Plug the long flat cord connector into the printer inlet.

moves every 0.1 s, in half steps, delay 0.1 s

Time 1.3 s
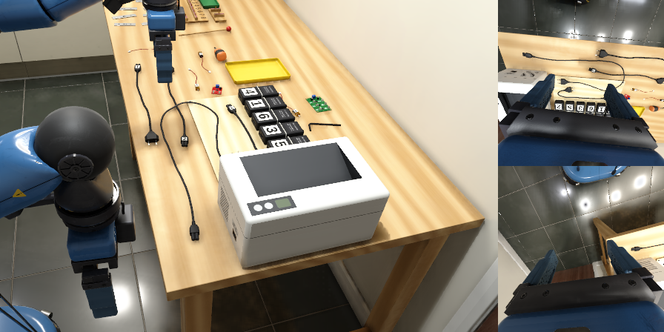C542 R462634336500600500478500598094e388598315 L464622455500600500478500598094e392586431

hold
R500504500 L500504500
R500514500e500516500 L500514500e500516500
R500528500e500532500 L500528500e500532500
R500540500e500540500 L500540500e500542500
R500550500e497542500 L500550500e497542500
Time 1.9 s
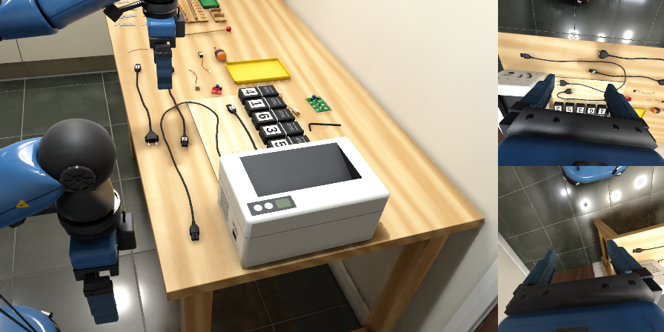C542 R462640336500600500478500598094e388604315 L464628456500600500478500598094e392592431

R500550500e497542500 L500550500e497542500
R500542500e500540500 L500542500e500542500
R500540500e500540500 L499540498e500540500
R499540498e500540500 L499540498e500540500
R499538498e500540500 L500536500e500540500
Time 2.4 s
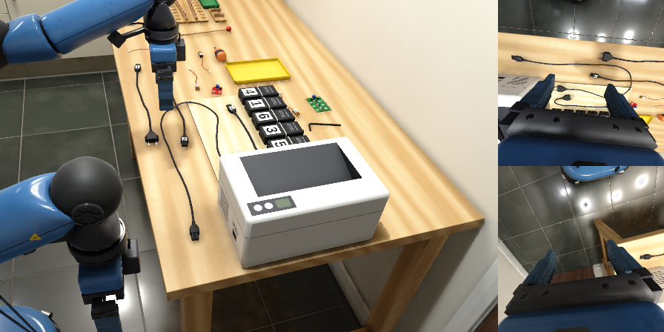C542 R462653336500600500478500598094e388615315 L464641455500600500478500598094e391603431

R500538500e500540500 L500538500e500540500
R500538500e500540500 L500538500e500540500
R498536501e500540500 L500538500e500540500
R498530501e503540500 L500530500e503538500
R500520500e504532502 L498520501e503530500
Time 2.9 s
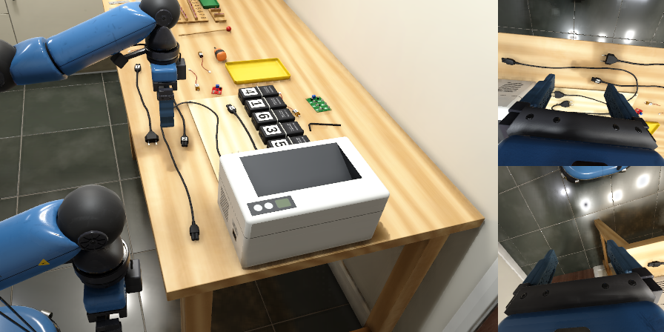C542 R462663336500600500478500598094e388626315 L464651455500600500478500598094e392614431

L500506500
hold
hold
L497502500
hold
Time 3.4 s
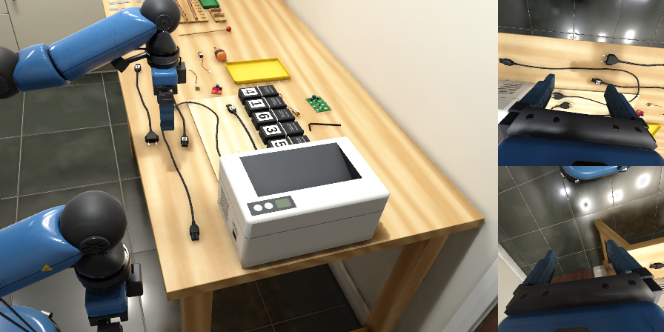C542 R462664336500600500478500598094e388628315 L464652455500600500478500598094e392616431

L502502493500504500460
L509504478500512497460
L514508462501520494460
L519514448501528494460
L523516440501534494500
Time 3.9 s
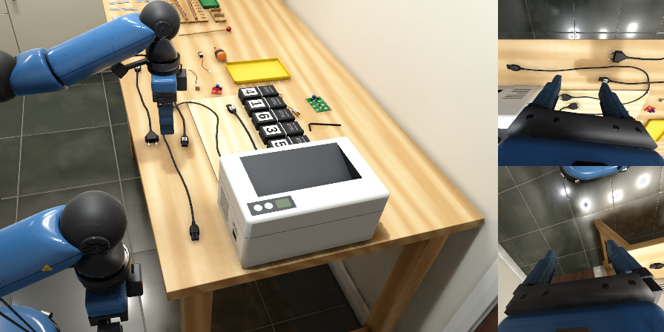C542 R462664336500600500478500598094e388628316 L467654448503600500493500600057e391617428

L521518442500536493500
L521518444500536493500
L520518447500536493500
L519518448497536492500
L518518451497534492500
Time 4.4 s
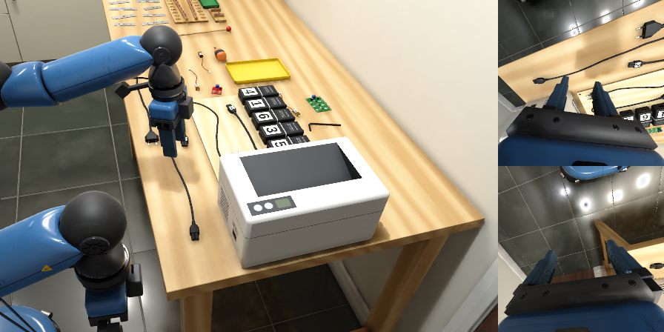C542 R462664336500600500478500598094e388628316 L473659432509600497527500596046e391618422

L519516453497534492500
L516518455498536494500
L516518458498536494500
L514518459495536494500
L514520462495536494500
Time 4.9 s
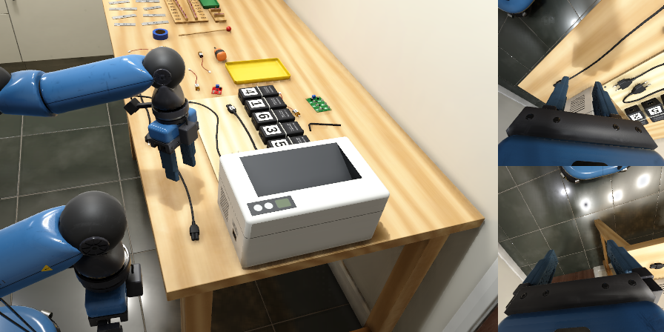C542 R462664336500600500478500598094e388628316 L478664420513599491558500582046e391618419

L514520465495534494500
L513518468495534494500
L512520469494536495500
L508522471495536496500
L508520474495534496500
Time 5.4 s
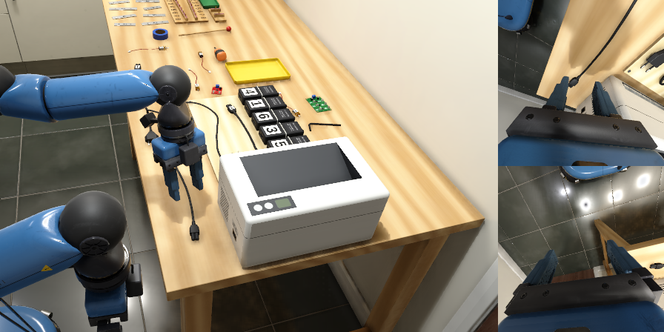C542 R462664336500600500478500598094e388628315 L481670411513597482582500557046e394616418

L509520476492534496500
L509522478492536496500
L507522482495534496500
L505518486495530496500
L502516489496524498500
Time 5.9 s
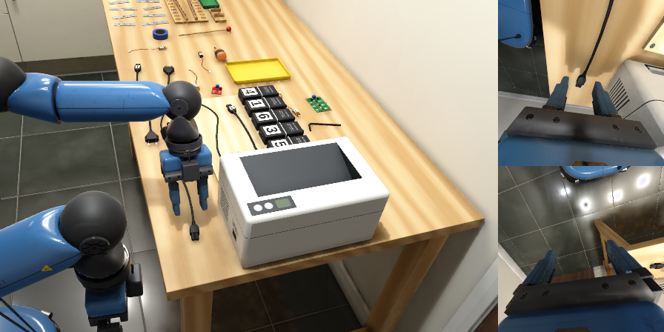C542 R462664336500600500478500598094e388628315 L483676405508596472596500528046e399613418

L501510492497518500500
L501506494497512500500
L500504497497506500500
L502502499500504500500
hold
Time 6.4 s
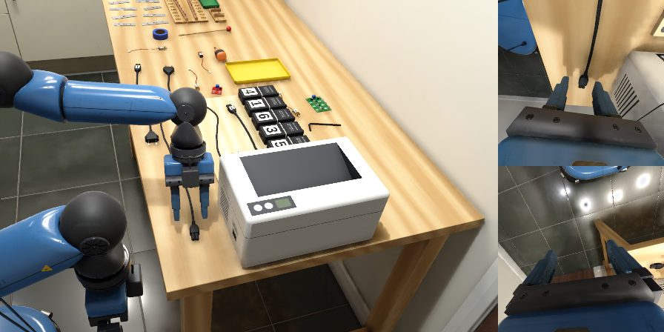C542 R462664336500600500478500598094e388628315 L483678404505595470598500517046e401611418

hold
hold
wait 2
L504512499
L508524497
L505528496
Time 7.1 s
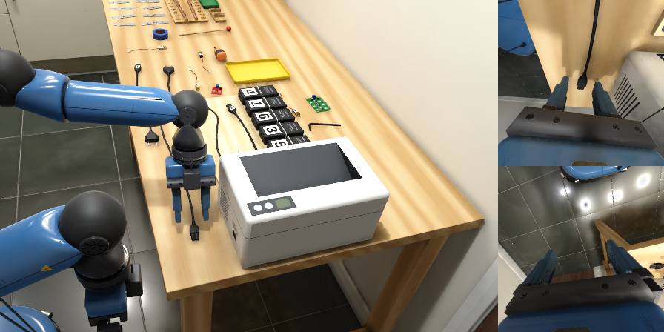C542 R462664336500600500478500598094e388628315 L484681404505595470598500517046e403610418

L504526499
L502518499
L500510500
hold
hold
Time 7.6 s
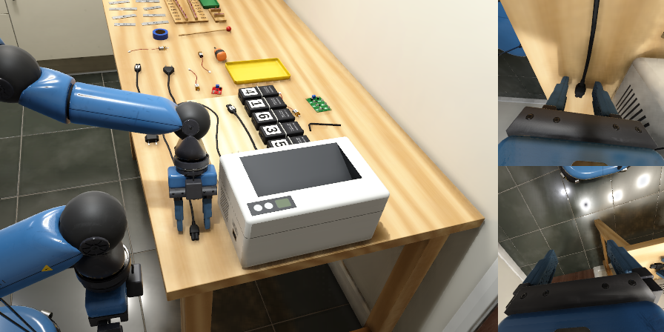C542 R462664336500600500478500598094e388628316 L485685404505595470598500517046e405608418

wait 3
L500500500500500500460
L500500500500500500460
L500498500500500500460
L500498500500500500463
hold
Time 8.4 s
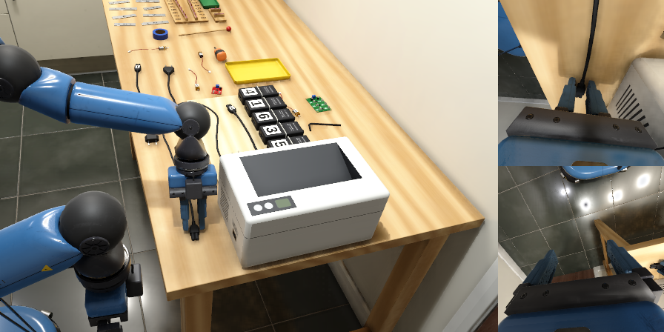C542 R462664336500600500478500598094e388628316 L485685404505595470598500517019e405608418

hold
L500496497500496500500
L499486496500490500500
L501482494500482500500
L501484492500472500500
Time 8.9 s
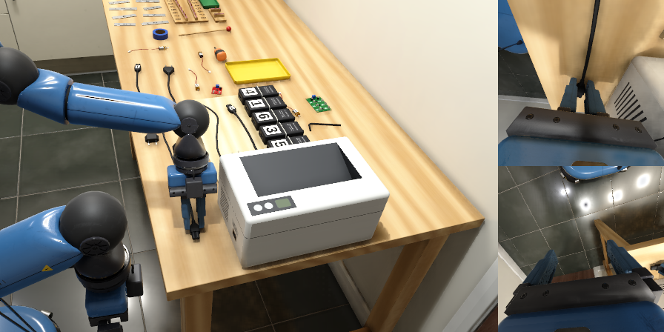C542 R462664336500600500478500598094e388628316 L485683403507595470597500525019e403610417

L503488490499466498500
L502490489500464500500
L503490488500464500500
L504492485500464500500
L504494485500464500500
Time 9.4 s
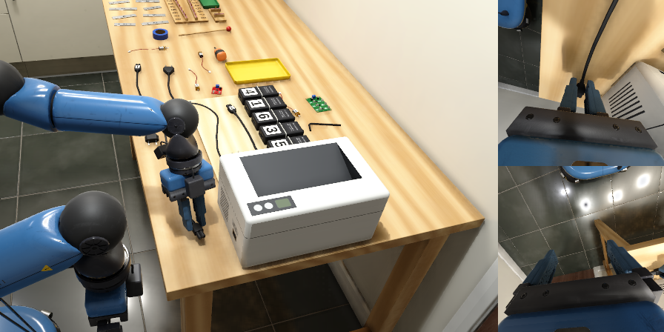C542 R462664336500600500478500598094e388628316 L486680400517595475583500556019e397615415

L504494485500464500500
L505492484499464498500
L505494484500464500500
L504496485500464500500
L504496482500464500500
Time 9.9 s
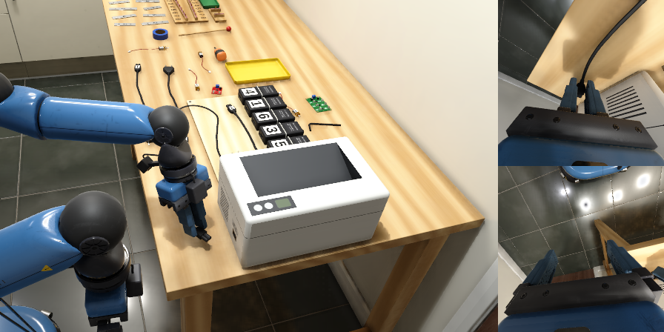C542 R462664336500600500478500598094e388628316 L487679395525595482559500581019e393617412

L505498484500464500500
L507496482500464500500
L505496484500464500500
L505498484500464500500
L506498485500464500500
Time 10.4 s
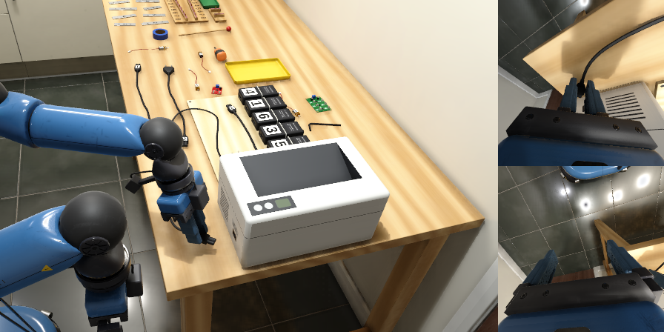C542 R462664336500600500478500598094e388628316 L489678391530595492527500596019e393617408

L506498488500464500500
L506498491500464500500
L506500491500464500500
L506500491500464500500
L505500494500464500500
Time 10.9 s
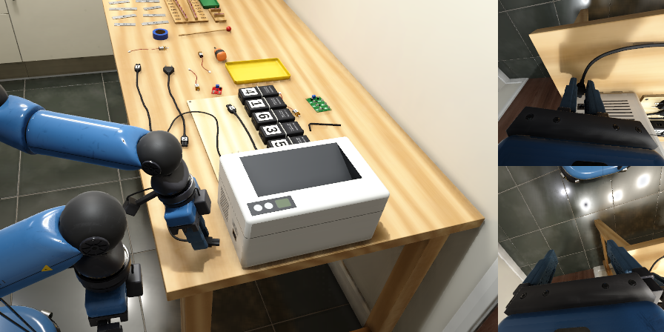C542 R462664336500600500478500598094e388628316 L491678388530595502493500600019e395615404

L505498496500466500500
L503498498500472500500
L502498499500480500500
L503500500500488500500
L501500502500494500500
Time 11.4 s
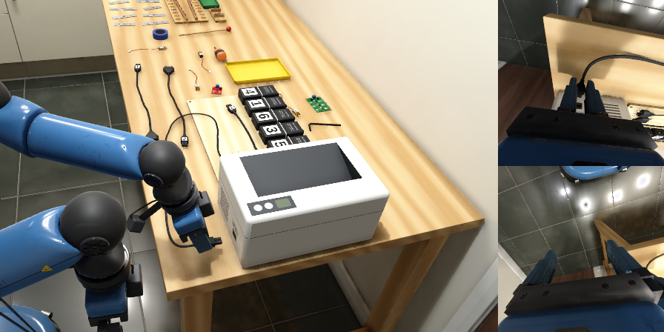C542 R462664336500600500478500598094e388628316 L492678387529595509470500595019e398612402

hold
hold
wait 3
L512494503
L523490508500498500500
L522490509
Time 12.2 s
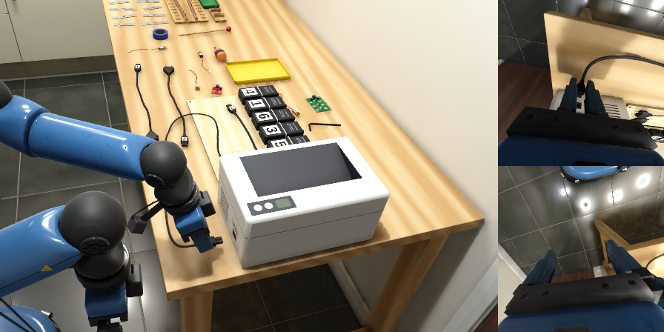C542 R462664336500600500478500598094e388628315 L494677388529595510469500595019e400610402

L515494506
hold
hold
hold
hold
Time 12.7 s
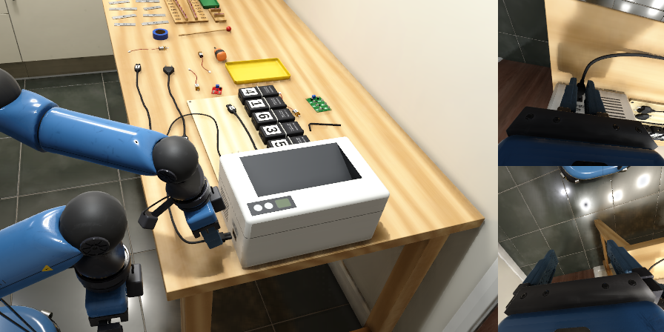C542 R462664336500600500478500598094e388628316 L496676389529595510468500595019e402609402

hold
L506500501
L508500501
L510498503
L510498503
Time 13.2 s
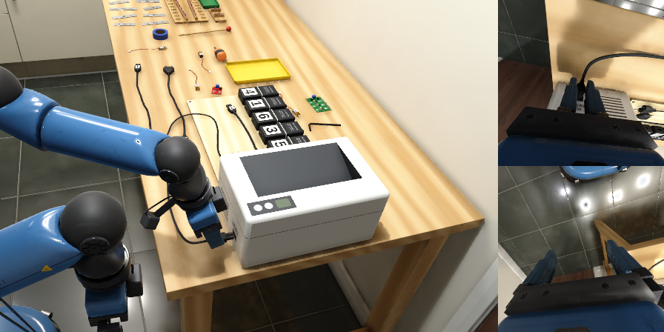C542 R462664336500600500478500598094e388628315 L498676389529595510468500595019e404608402

L510498503
L508500504
L507500502
hold
hold
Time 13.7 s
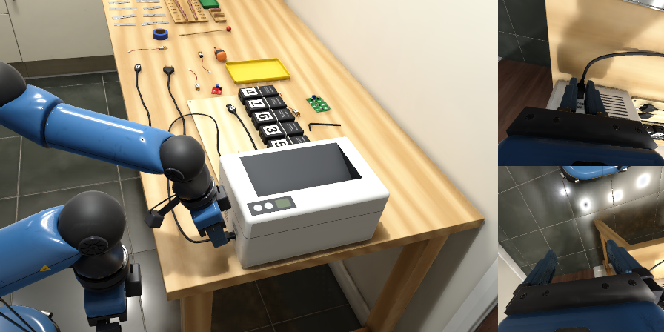C542 R462664336500600500478500598094e388628315 L499676390529595510468500595019e406606402

L511500504
L516500505
L523500508
L523500508500500497500
L527498510
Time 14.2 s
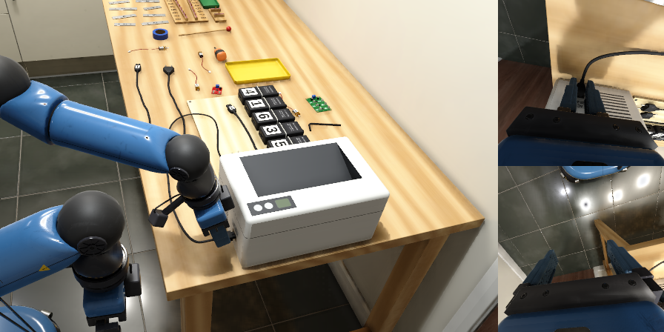C542 R461664336500600500478500598094e388628315 L500676390527596509468500595019e409603401

L530498510
L530500510
hold
L516500505
L510500503
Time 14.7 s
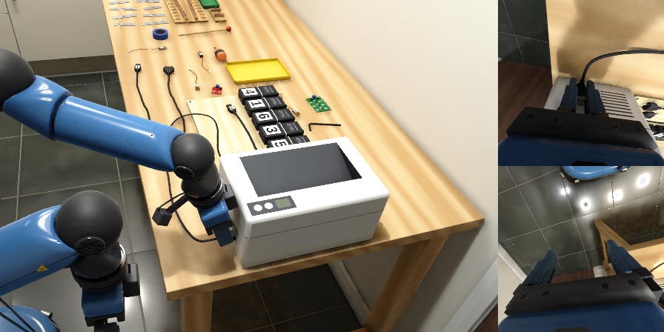C542 R461664335500600500478500598094e388628315 L502676390527596509468500595019e410601401

L503500500
L497500500
L497500500
hold
hold
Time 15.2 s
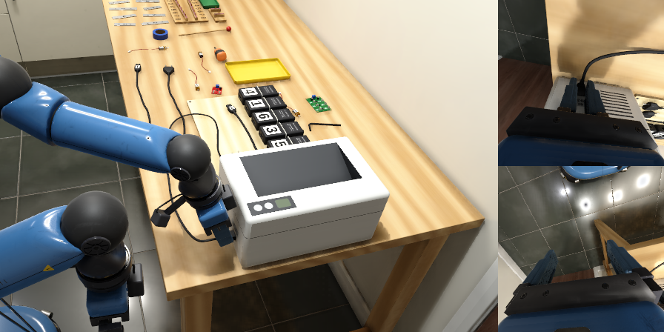C542 R462664336500600500478500598094e388628316 L502676390530595510468500595019e408604402

hold
L497500500500500500531
hold
hold
hold
hold
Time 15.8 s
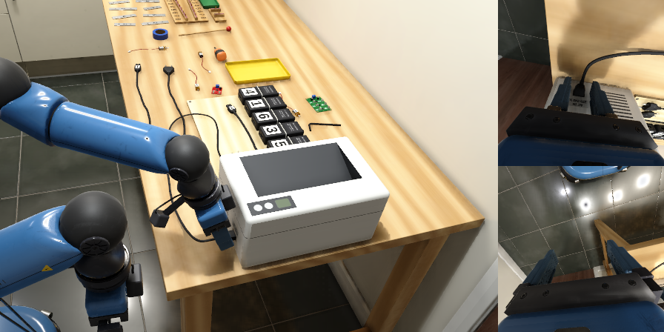C542 R462664336500600500478500598094e388628315 L501676390530595510468500595050e407605402

hold
L499496498
L493480498
L484460495
L470440490
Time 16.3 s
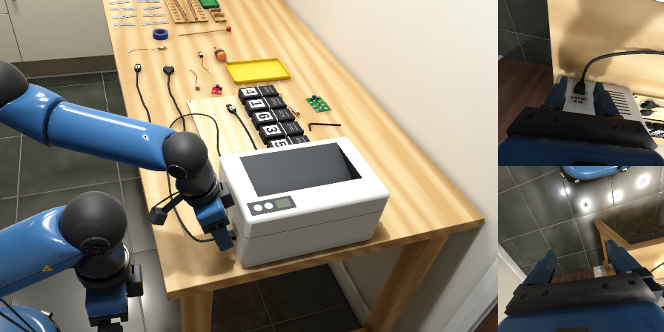C542 R462664336500600500478500598094e388628315 L499672390530595510468500595050e404607402

L458428487
L454430485
L455440484
L466458488
L477476492
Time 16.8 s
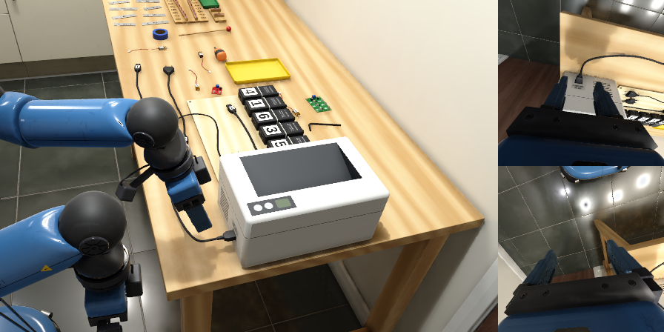C542 R462664336500600500478500598094e388628315 L488655386530595510468501595050e395614402

L489490496
L497496500
hold
hold
hold
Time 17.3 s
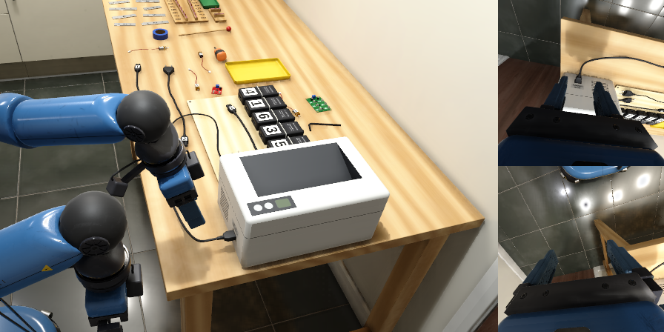C542 R462664336500600500478500598094e388628316 L487654386530595510468500595050e394615401

hold
hold
hold
hold
hold
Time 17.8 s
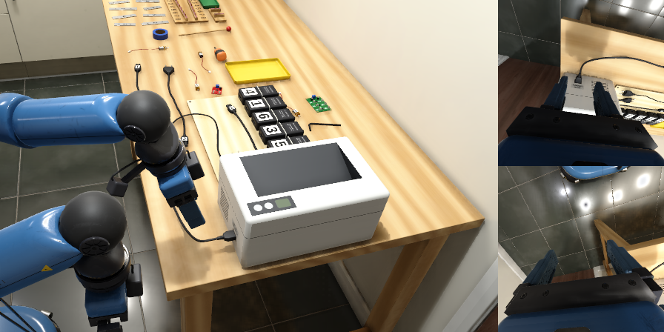C542 R462664336500600500478500598094e388628316 L487654386530595510468500595050e394615401

done
